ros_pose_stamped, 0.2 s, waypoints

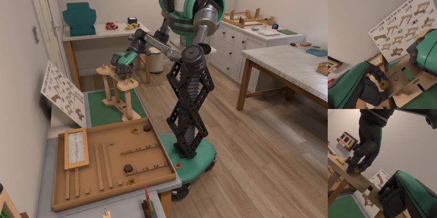R 437 43 238, 54 35 -77, 64 42 64, 0, tips 21 44 80, 17 51 125, 6 44 74, -10 41 66, -22 39 59. L 403 147 247, -2 2 -100, -97 -26 1, 22, tips 16 -27 124, 24 -66 125, 6 -64 125, -10 -40 66, -21 -39 59. Base. Camera 565 1252 750, -27 -80 -54, -95 32 0
right_pose: {position: {x: 0.4373, y: 0.0429, z: 0.2384}, orientation: {x: 0.447, y: 0.828, z: 0.298, w: 0.162}}
right_gripper: {position: 0.0000}
right_thumb: {thumb_x: 0.0210, thumb_y: 0.0442, thumb_z: 0.0803}
right_index: {index_x: 0.0166, index_y: 0.0509, index_z: 0.1253}
right_middle: {middle_x: 0.0064, middle_y: 0.0435, middle_z: 0.0743}
right_ring: {ring_x: -0.0097, ring_y: 0.0406, ring_z: 0.0660}
right_little: {little_x: -0.0224, little_y: 0.0385, little_z: 0.0595}
left_pose: {position: {x: 0.4028, y: 0.1466, z: 0.2467}, orientation: {x: -0.794, y: 0.608, z: 0.012, w: 0.003}}
left_gripper: {position: 0.0225}
left_thumb: {thumb_x: 0.0160, thumb_y: -0.0274, thumb_z: 0.1239}
left_index: {index_x: 0.0239, index_y: -0.0656, index_z: 0.1252}
left_middle: {middle_x: 0.0061, middle_y: -0.0641, middle_z: 0.1249}
left_ring: {ring_x: -0.0097, ring_y: -0.0400, ring_z: 0.0657}
left_little: {little_x: -0.0210, little_y: -0.0394, little_z: 0.0593}
base: {forward: 0.0000, left: 0.0000, turn_left: 0.000}

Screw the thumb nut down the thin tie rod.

right_pose: {position: {x: 0.4383, y: 0.0426, z: 0.2239}, orientation: {x: 0.450, y: 0.831, z: 0.287, w: 0.158}}
right_thumb: {thumb_x: 0.0211, thumb_y: 0.0443, thumb_z: 0.0808}
right_index: {index_x: 0.0165, index_y: 0.0455, index_z: 0.1225}
right_middle: {middle_x: 0.0064, middle_y: 0.0434, middle_z: 0.0749}
right_ring: {ring_x: -0.0097, ring_y: 0.0406, ring_z: 0.0659}
right_little: {little_x: -0.0222, little_y: 0.0385, little_z: 0.0601}
left_pose: {position: {x: 0.4042, y: 0.1475, z: 0.2439}, orientation: {x: -0.637, y: 0.771, z: 0.014, w: 0.000}}
left_gripper: {position: 0.0049}
left_thumb: {thumb_x: 0.0155, thumb_y: -0.0399, thumb_z: 0.1209}
left_index: {index_x: 0.0228, index_y: -0.0600, index_z: 0.1237}
left_middle: {middle_x: 0.0061, middle_y: -0.0580, middle_z: 0.1228}
left_ring: {ring_x: -0.0097, ring_y: -0.0403, ring_z: 0.0635}
left_little: {little_x: -0.0210, little_y: -0.0393, little_z: 0.0571}
